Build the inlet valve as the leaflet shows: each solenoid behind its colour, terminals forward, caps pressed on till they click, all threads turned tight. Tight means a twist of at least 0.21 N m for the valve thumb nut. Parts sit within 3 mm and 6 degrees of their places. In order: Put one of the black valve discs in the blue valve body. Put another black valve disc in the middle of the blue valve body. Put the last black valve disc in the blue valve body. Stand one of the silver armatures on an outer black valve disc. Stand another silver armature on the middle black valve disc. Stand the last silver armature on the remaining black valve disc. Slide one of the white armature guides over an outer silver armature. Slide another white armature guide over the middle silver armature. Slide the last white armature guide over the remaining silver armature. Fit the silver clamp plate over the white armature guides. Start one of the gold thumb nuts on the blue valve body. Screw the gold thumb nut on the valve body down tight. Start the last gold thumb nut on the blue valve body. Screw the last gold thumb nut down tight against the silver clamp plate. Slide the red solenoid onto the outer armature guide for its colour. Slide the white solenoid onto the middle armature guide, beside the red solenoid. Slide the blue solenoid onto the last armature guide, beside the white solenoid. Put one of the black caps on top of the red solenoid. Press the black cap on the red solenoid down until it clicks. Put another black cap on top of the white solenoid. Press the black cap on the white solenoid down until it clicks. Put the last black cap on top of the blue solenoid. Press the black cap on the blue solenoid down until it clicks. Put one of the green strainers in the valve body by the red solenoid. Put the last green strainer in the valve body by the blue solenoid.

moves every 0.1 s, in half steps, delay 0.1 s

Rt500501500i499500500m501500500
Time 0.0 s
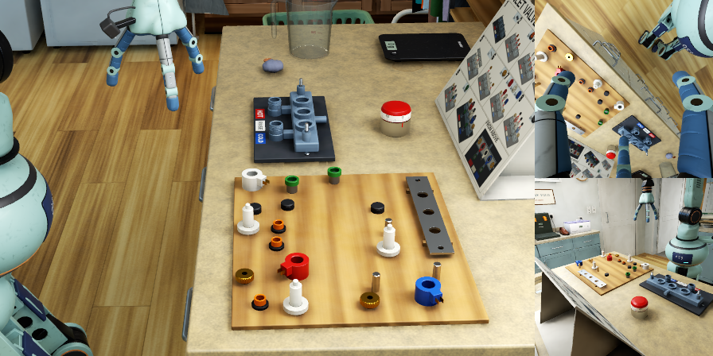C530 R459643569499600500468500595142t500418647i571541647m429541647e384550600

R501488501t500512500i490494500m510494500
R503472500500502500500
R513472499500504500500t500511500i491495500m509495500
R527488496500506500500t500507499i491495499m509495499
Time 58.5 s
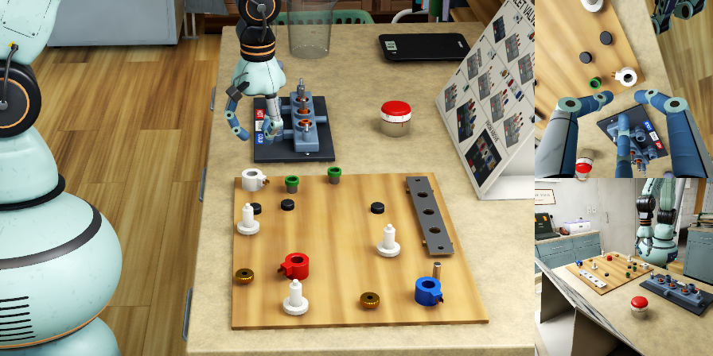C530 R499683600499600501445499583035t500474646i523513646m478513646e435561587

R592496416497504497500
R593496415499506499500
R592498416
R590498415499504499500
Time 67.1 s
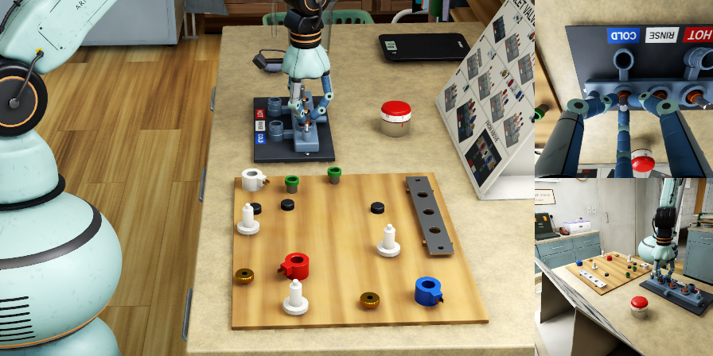C530 R519695647500600500549500587021t500480646i516509646m485509646e455586610

R499468499
R499450493
R494438483i501500501m499500501
R486444458
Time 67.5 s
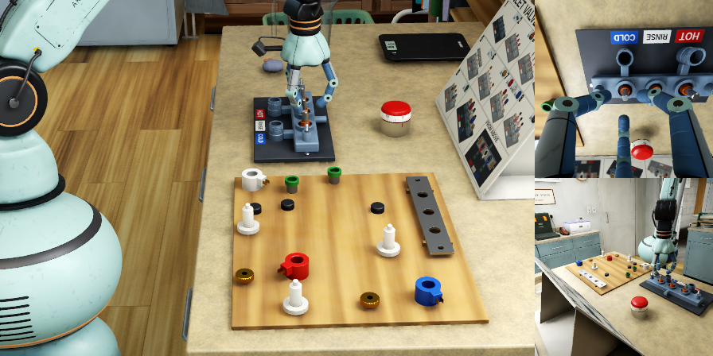C530 R519687646500600500550500587042t500471646i525515646m475514646e453583608

R479458434
R472476410500498500500
R466488395
R464492388
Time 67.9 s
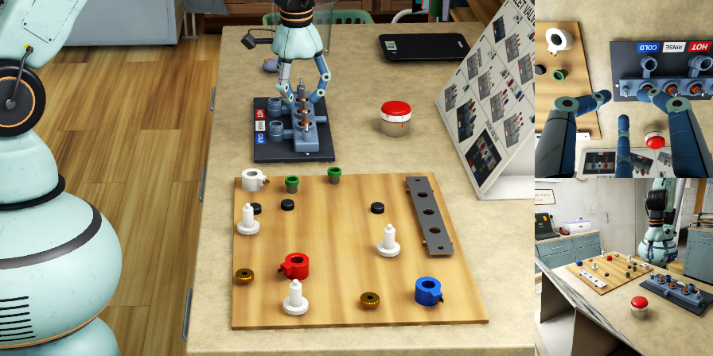C530 R514679630501600501549499587042t500471646i526514647m474514647e446572600

R464492388
R463494387499498501500
R463494387
R466492390
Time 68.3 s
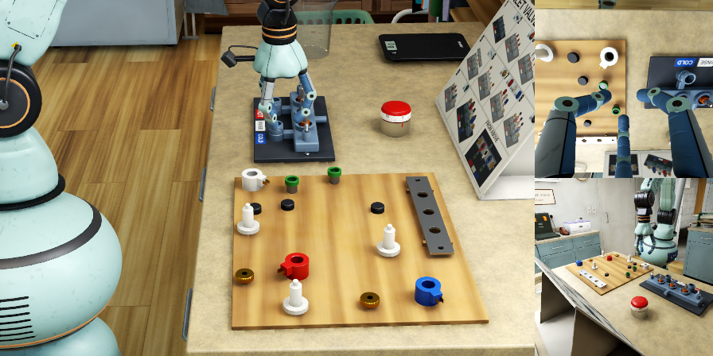C530 R506677605501600501548499588042t500471646i526514647m474514647e439563589

R464492388
R464494391
R464496391497498500500
R469502398
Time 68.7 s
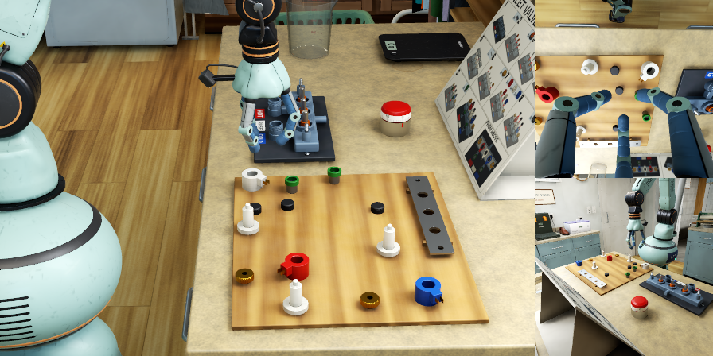C530 R498676581501600501548499588042t500471646i526514647m474514647e432558580

R473512411
R483534438
R490550465
R497550483
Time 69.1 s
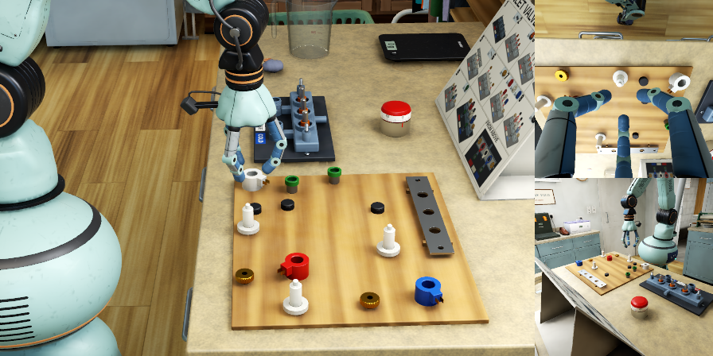C530 R493681564501600501547499588042t500471646i526514647m474514647e430556574

R500538494
R500520500
hold
hold
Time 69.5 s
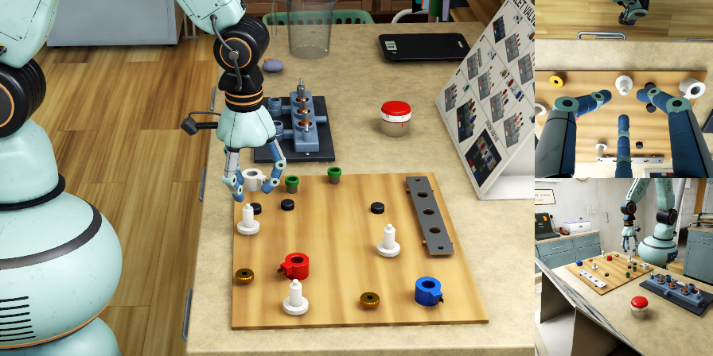C530 R492688563500600500547500588042t500471646i526514647m474514647e436559573

R500500500
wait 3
R499518499t500504501i495498500m505497500
R497538500
R499546501t500504501i495497500m505497500
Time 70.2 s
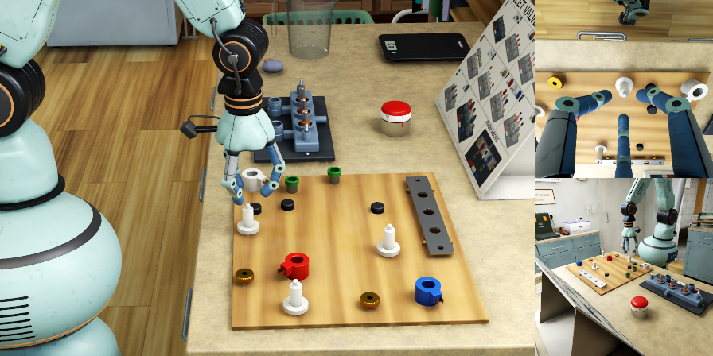C530 R492690563500600500547500588039t500473647i524514647m476513647e437559573

R499546501t500506500i495497500m505497500
R499536499t500506500i495497500m505497500
R500522500t500506500i495497500m505497500
R500512500500500500500t500506500i495497500m506497500
